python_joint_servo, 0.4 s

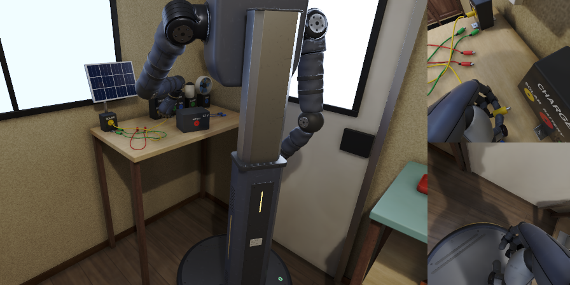R joints -16 6 -22 54 2 -34 93, 161 -139 518, -16 61 -78, 27 -73 -63, 11, tips 18 29 106, 18 65 108, 6 43 74, -10 40 66, -22 39 59. L joints 36 22 -49 73 17 -86 161, 612 225 838, 54 -22 -81, 33 -83 45, 1, tips 18 -35 106, 19 -57 108, 7 -45 63, -10 -43 56, -22 -42 51. Torso joints 816. Base. Camera -851 361 1319, 88 -25 -40, -25 -97 3
right.servo_j([-0.287, 0.106, -0.379, 0.945, 0.030, -0.591, 1.617])
right.gripper.move(0.011)
right.move_thumb(0.018, 0.029, 0.106)
right.move_index(0.018, 0.065, 0.108)
right.move_middle(0.006, 0.043, 0.074)
right.move_ring(-0.010, 0.040, 0.066)
right.move_little(-0.022, 0.039, 0.059)
left.servo_j([0.634, 0.383, -0.849, 1.270, 0.291, -1.498, 2.804])
left.gripper.move(0.001)
left.move_thumb(0.018, -0.035, 0.106)
left.move_index(0.019, -0.057, 0.108)
left.move_middle(0.007, -0.045, 0.063)
left.move_ring(-0.010, -0.043, 0.056)
left.move_little(-0.022, -0.042, 0.051)
torso.move(0.816)
base.move(0.000, 0.000, 0.000)

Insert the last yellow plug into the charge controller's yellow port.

right.servo_j([-0.286, 0.106, -0.379, 0.944, 0.031, -0.591, 1.616])
right.move_thumb(0.018, 0.029, 0.107)
right.move_ring(-0.010, 0.040, 0.065)
right.move_little(-0.021, 0.039, 0.060)
left.servo_j([0.656, 0.363, -0.822, 1.208, 0.320, -1.494, 2.796])
left.gripper.move(0.000)
left.move_thumb(0.019, -0.047, 0.100)
left.move_index(0.021, -0.044, 0.100)
left.move_ring(-0.011, -0.043, 0.056)
left.move_little(-0.021, -0.042, 0.051)
